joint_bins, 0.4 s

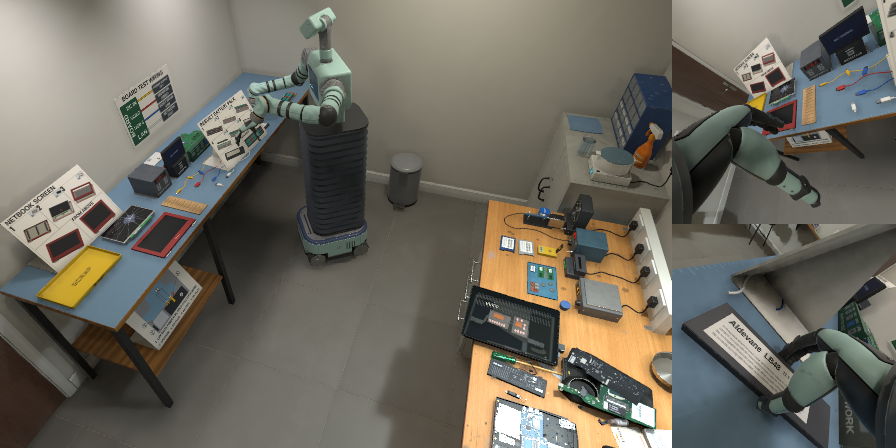R joints 5 45 -4 83 99 -77 -41, 398 -391 14, 0 0 -100, 60 80 0, 52, tips 13 6 105, 20 73 106, 5 70 106. L joints 64 90 -53 113 97 -76 66, 479 343 344, 0 0 -100, -100 0 0, 81, tips 13 10 103, 18 -89 104, 3 -89 105. Torso joints 375. Base. Camera 556 2055 1413, -20 -69 -70, -96 29 -2

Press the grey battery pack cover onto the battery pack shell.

128 128 128 128 128 128 128 166 128 126 128 128 126 128 128 130 127 128 128 128 128 128 128 128 255 128 128 128 128 128 128 128 128 128 128 128 128 128
